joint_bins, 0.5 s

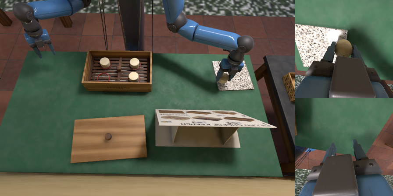R joints 15 -9 127 0 -108 -60, 384 -300 134, 17 -5 -98, 69 -71 15, 56. L joints 75 12 91 8 -97 -59, 228 640 66, 16 5 -99, 26 -97 -1, 52. Torso joints 738. Base. Camera 779 359 847, -38 -10 -92, -27 96 1

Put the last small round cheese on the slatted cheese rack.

128 128 128 128 128 128 152 88 84 197 123 107 169 130 128 128 128 128
